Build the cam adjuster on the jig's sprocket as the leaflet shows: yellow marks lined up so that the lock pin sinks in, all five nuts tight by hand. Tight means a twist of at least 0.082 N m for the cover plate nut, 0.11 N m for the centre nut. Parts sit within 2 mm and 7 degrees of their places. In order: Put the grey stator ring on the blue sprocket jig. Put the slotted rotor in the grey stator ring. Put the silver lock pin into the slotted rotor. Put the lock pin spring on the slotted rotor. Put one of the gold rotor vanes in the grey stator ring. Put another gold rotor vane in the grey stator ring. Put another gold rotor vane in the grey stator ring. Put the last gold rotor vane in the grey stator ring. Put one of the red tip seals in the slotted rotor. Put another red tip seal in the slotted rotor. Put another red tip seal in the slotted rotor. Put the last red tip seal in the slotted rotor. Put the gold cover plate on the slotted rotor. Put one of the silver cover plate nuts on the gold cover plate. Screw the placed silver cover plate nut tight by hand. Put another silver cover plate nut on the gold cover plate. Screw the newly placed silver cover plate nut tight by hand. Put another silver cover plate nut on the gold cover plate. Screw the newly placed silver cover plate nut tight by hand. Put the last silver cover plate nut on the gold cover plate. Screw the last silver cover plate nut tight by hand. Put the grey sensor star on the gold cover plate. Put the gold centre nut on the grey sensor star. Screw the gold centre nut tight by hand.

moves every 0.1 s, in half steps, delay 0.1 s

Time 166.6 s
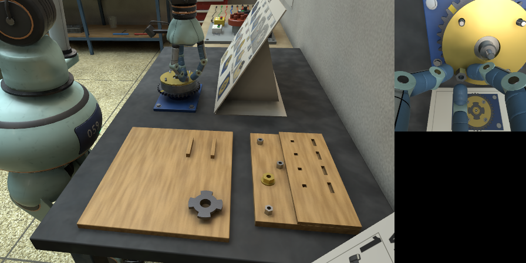C534 R493572432500600500550500586019t500482646i515509647m485509647e440442421

R500500500502382500500
R500500500502382500500
R500502502500382500500
R499504502500382500500
R498504500500386500500t500505500i495497500m504497500
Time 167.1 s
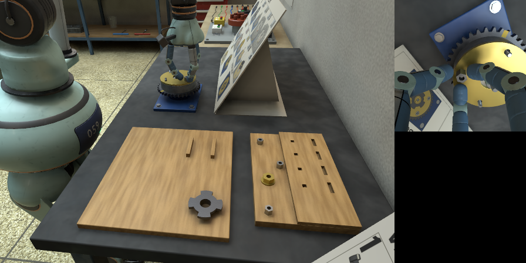C534 R493573432500600500446500584019t500482646i515509647m485509647e440442421

R498502500502416500500
R500500500500446500500t500505500i495497500m505497500
R500500500500476500500t500505500i494497499m505497500
Rt500505500i499500499m501500499
Rt500502498i495497497m504498497
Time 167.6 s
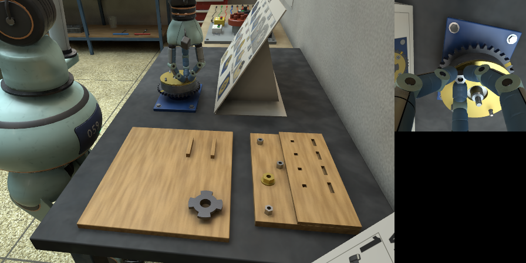C534 R493573432500600500410500543009t500488647i511506648m489506648e440442421

Rt500506496i490494494m510495494
R500500500500508500500t500510494i485491491m515492491
R500500500500550500500
R500500500500596500500i485492491
R500500500498616500500m513492492
R500500500498620500500
